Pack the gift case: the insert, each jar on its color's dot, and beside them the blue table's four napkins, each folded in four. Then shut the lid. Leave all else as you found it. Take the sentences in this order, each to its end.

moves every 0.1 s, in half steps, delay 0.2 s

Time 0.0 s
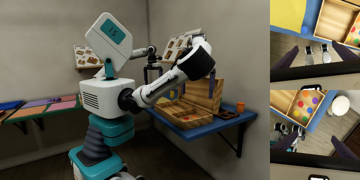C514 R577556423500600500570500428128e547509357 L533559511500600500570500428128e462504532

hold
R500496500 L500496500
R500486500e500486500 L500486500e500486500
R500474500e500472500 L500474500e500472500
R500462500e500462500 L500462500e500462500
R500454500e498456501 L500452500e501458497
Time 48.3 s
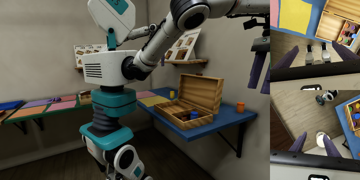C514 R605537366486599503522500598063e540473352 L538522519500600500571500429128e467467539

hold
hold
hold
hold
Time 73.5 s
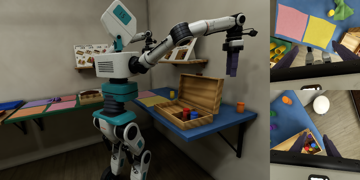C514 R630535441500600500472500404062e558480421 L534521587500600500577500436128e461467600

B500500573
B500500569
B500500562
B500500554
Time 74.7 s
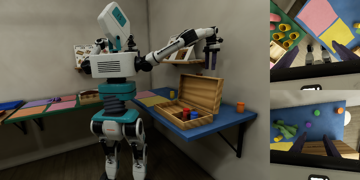C514 R641535515500600500513500401062e584480468 L494521609500600500596500473128e422467592

R500508500
R499520503
R500530504
R500538504
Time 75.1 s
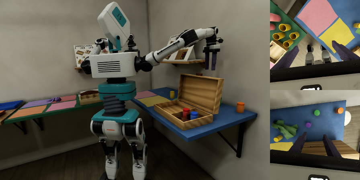C514 R641536515500600500513500401062e584481468 L494522609500600500596500473128e422467592

R498550505
R497560506
R499572510
R499578510
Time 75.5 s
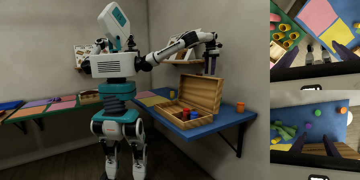C514 R641546516500600500513500401062e584483467 L494521609500600500596500473128e422467592

R499582510
R498582513
R495580516
R494578522
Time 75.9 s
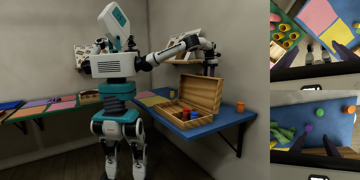C514 R640563519500600500513500401062e586488467 L494521609500600500596500473128e422467592

R491576528
R488574532
R490566526
R492560518500500500497
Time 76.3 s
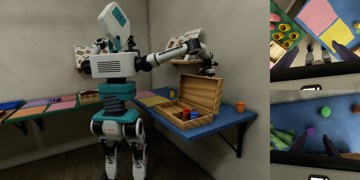C514 R639581524500600500513500401062e590493470 L494521609500600500596500473128e422467592

R496550509
R500542504
R500532500
R500522500
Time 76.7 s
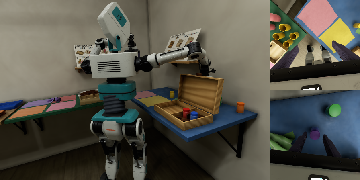C514 R637593528500600500513500401059e593498473 L494522610500600500596500473128e422467592

R500510500
R500504500
hold
hold
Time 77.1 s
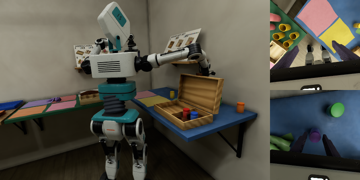C514 R637597528500600500513500401059e593500474 L494521609500600500596500473128e422467592

R500500500500500500460
R500500500500500500460
R500500500500500500460
R500500500500500500460
R500500500500500500490
R500500500500500500490
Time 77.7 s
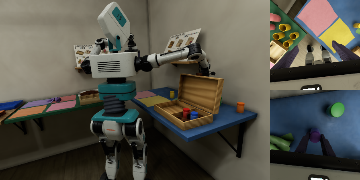C514 R637597528500600500513500401040e593500474 L494522609500600500596500473128e422467592

R500500500500500500490
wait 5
R500488500
R502472499
R503458494
R503448485
R507438471
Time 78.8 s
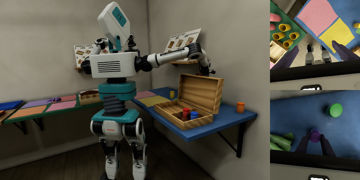C514 R638593527500600500513500401040e593499474 L494522610500600500596500473128e422467592

R510430460
R510424460
R506420467
R501418477
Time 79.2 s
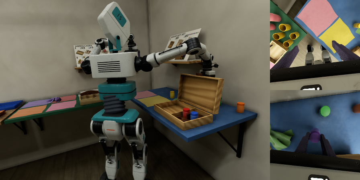C514 R639579521500600500513500401040e589492470 L494521609500600500596500473128e422467592

R496416481
R496416484
R496416484
R494416485
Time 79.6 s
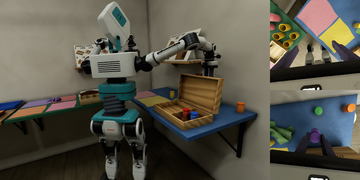C514 R639561516500600500513500401040e585485465 L494522609500600500596500473128e422467592

R494414485
R497414486
R497418486
R497428486
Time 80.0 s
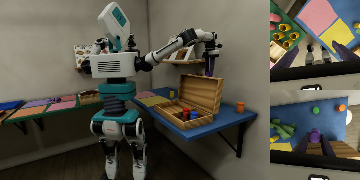C514 R638542512500600500513500401040e581480464 L494522609500600500596500473128e422467592

R496440489
R498456492
R497468495
R498484497
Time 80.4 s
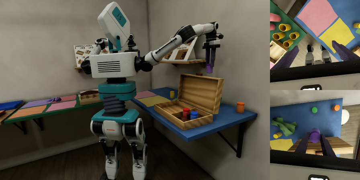C514 R637528509500600500513500401040e579476465 L494522609500600500596500473128e422467592

hold
hold
B500500499
B500500492
B500500480
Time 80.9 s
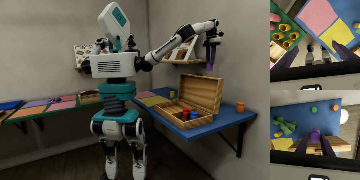C514 R637525509500600500513500401040e578474465 L494522609500600500596500473128e422467592

R502498499 B500500466
R501498497 L503500498 B500500453
R501500497 B500500443
R501500497 B500500435
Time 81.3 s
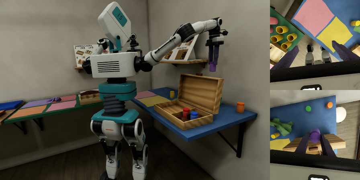C514 R637525496500600500506500400040e576474459 L502522607500600500594500466128e427467594

B500500430
R499498498 B500500427
B500500427
B500500431
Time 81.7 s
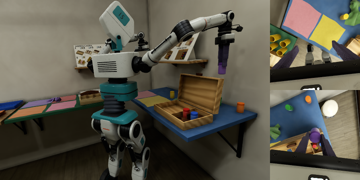C514 R632525460500600501486500401040e565474437 L522522596500600500585500448128e445467599

B500500438
B500500446
B500500457
B500500470
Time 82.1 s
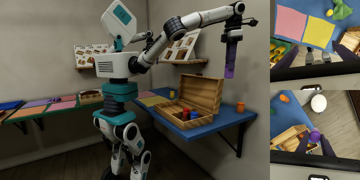C514 R619525426500600501466501406040e548474417 L539522582500600500573500432128e465467600

R499500503 L498500501 B500500484
R501500506 L497500504
hold
R501498502
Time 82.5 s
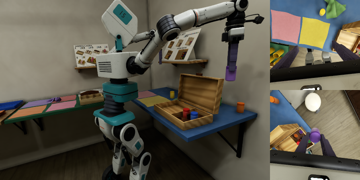C514 R612525414500600501459501409040e539474408 L545522575500600500568500426128e474467599

hold
hold
hold
hold
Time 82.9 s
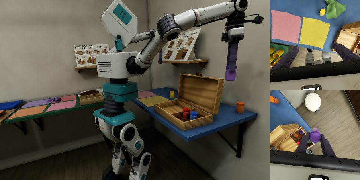C514 R613525414500600500459500409040e540474409 L544521576500600500568500426128e474467599

R496508509500496500500
R489518518500490500500
R482530529500484500500
R476538539500478500500
R471548551500474500500
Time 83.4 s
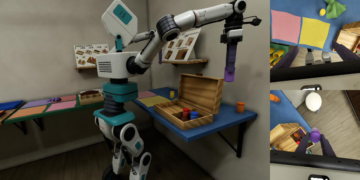C514 R612527416500600500462500407040e539475408 L544522576500600500568500426128e474467599

R468558557500470500500
R465562561501466502500
R465562561501466502500
R465562561503466501500
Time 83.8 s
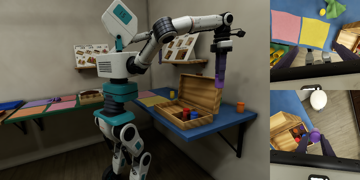C514 R606537427500600499481499402040e534478404 L544522576500600500568500426128e474467599

R465562561502468499500
R473564559500472500500
R485566554501476502500
R504572548501486502500
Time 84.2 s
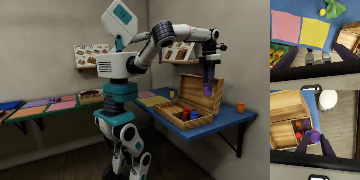C514 R598552440500600500506500400040e533481402 L544522576500600500568500426128e474467599

R519578542
R523582533
R520582523
R511574512
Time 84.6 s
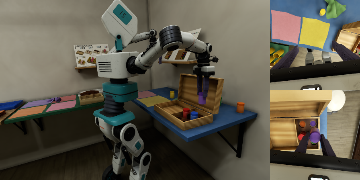C514 R598568451499600500517500402040e542486403 L544521576500600500568500426128e474467599

R503564505
R501548502
R500534500
R500516500
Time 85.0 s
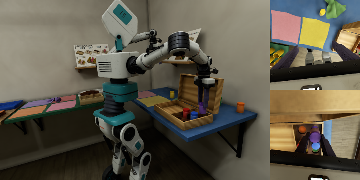C514 R601584454500600500517500401040e550492405 L544521576500600500568500426128e474467599

R500504500
hold
hold
R500500500
R500502500
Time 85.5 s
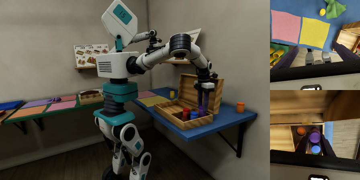C514 R601589454500600500517500401040e551493406 L544521576500600500568500426128e474467599

R500504500
R500508500
R500510500
R500510500
R499510498
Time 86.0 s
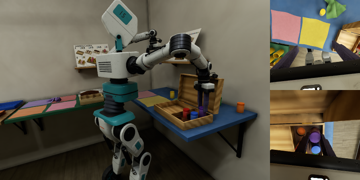C514 R601590454500600500517500401040e551493406 L544522576500600500568500426128e474467599

R499510498
R500510500
R500510500
R500510500
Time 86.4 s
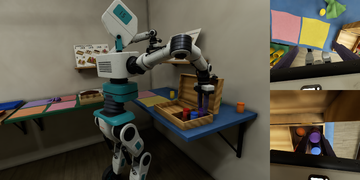C514 R601593454500600500517500401040e552494406 L544522576500600500568500426128e474467599

R500508500
R500506500
hold
hold
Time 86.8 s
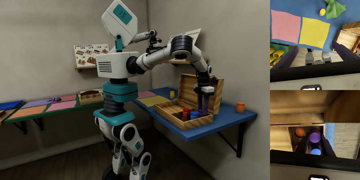C514 R601595454500600500517500401040e553495406 L544522576500600500568500426128e474467599

R501502502500498500510
hold
hold
R500500500
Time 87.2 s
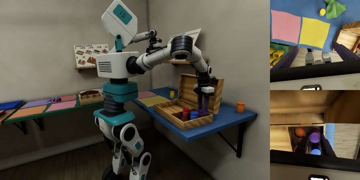C514 R601595454500600500518500402044e553495406 L544521576500600500568500426128e474467599

hold
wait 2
R500486500
R500472500500500500503
R499454498
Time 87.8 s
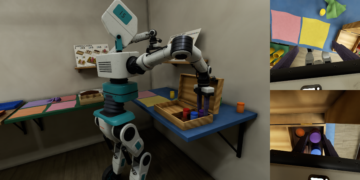C514 R601595454500600500518500402050e553495406 L544522576500600500568500426128e474467599

R500440496500502500504
R500428484499508498500
R499422470500514496500
R501420456500520496500
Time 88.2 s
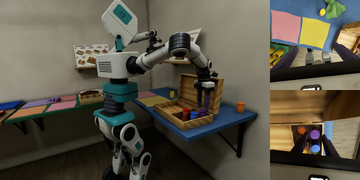C514 R601586454500600500517500402054e550492405 L544522576500600500568500426128e474467599

R503422448499524494504
R502422446499524494500
R502424446499524494500
R507426443499524494500
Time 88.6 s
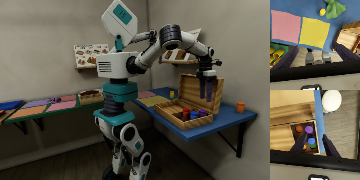C514 R601569445504600499503499400058e539483403 L544522576500600500568500426128e474467599

R514430444499524494500
R530440447499522494500
R547452448499520494503
R563462449500518496500
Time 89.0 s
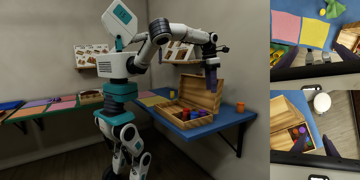C514 R603552433509600498485499401058e529478402 L544521576500600500568500426128e474467599

R572466448498516497500
R575468449497516495500
R573470450497516495500
R566474454497514495500
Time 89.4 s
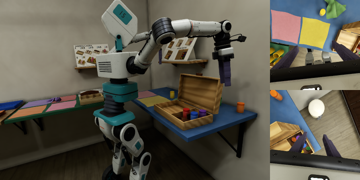C514 R615542421512599496471500404061e535478404 L544521576500600500568500426128e474467599

R555478462498512497500
R540484473500508496500
R529488482500506496500
R516492488
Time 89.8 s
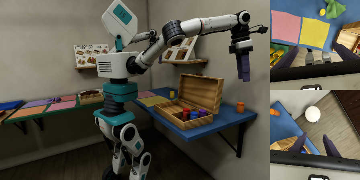C514 R629537412514599494461500408061e546480408 L544521576500600500568500426128e474467599

hold
hold
hold
B500500501
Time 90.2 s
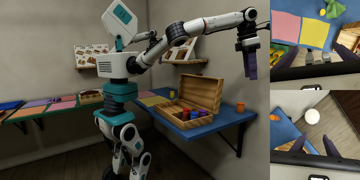C514 R633535409515599494459501409061e549481410 L544521576500600500568500426128e474467599

B500500508
B500500520
R500500504 B500500534
L499500503 B500500546
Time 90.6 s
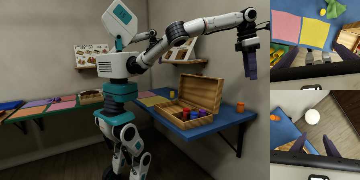C514 R634535411516599494459501409061e549481411 L544521576500600500568500427128e473467599

R502500503 B500500557
R501500502 L498500501 B500500565
R501500502 L498500501 B500500571
B500500573
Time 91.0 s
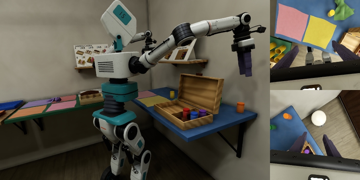C514 R645535435516599496472501404061e561481424 L533521587500600500577500437128e460467600

B500500572
B500500569
B500500563
B500500554
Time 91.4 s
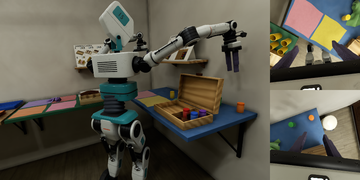C514 R656535477517599499493500400061e577481448 L513521601500600500589500455128e439467598

B500500542
R501500497 B500500529
L502500499 B500500516
R500500496 L503500498
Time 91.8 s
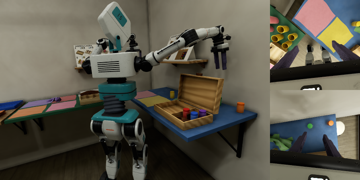C514 R658535511517599502510500401061e585481468 L496522609500600500596500471128e424467593

hold
hold
hold
hold
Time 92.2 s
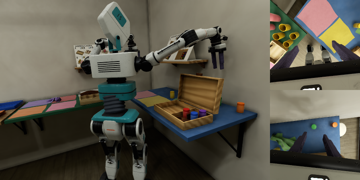C514 R657535515517599503513500401061e585481471 L494522609500600500596500473128e422467592

R500508500
R503518501
R504530503
R504538503
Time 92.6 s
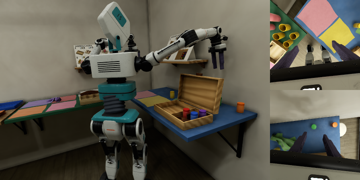C514 R657536515517599503513500401061e585481471 L494522609500600500596500473128e422467592

R506548503
R508558502
R509568504
R509576504
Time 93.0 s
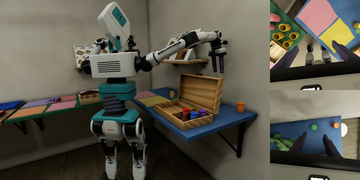C514 R658544516517599503513500401061e586484470 L494521609500600500596500473128e422467592

R510580506
R510580506
R509578504
R509578504499500498500
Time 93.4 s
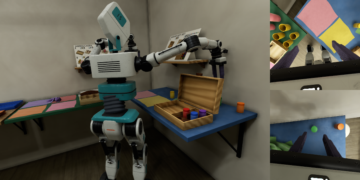C514 R660560517517599503513500401061e589489471 L494521609500600500596500473128e422467592

R508580502
R505580502
R503570501
R501562502500500500497
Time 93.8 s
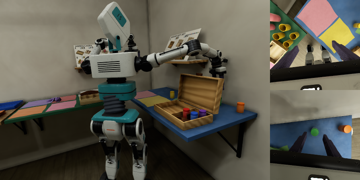C514 R662578518517599502513500401061e592495473 L494521609500600500596500473128e422467592

R500550500
R500542500
R500532500
R500522500
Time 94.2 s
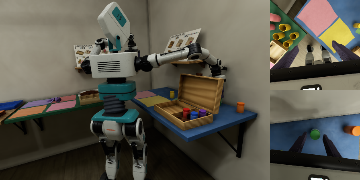C514 R663592518517599502513500401060e594500475 L494522609500600500596500473128e422467592

hold
R500502500
hold
hold
